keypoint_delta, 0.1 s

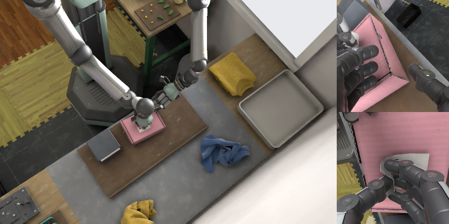R 21 1397 465, -5 99 9, 49 10 -87, 0, tips 0 -7 145, 23 -1 145, 0 6 146, -23 -1 145. L 77 1420 563, -75 49 -44, -4 64 77, 39, tips 0 29 145, 23 -27 147, 0 -27 147, -23 -28 147. Base. Camera 1484, 10 93 34, 99 -11 0

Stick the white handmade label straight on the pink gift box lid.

R507502500498499500499499500t500504499i500501500m500492496r500500500 L499506502501498500501506505t500499499i500500500m500500500r500517496
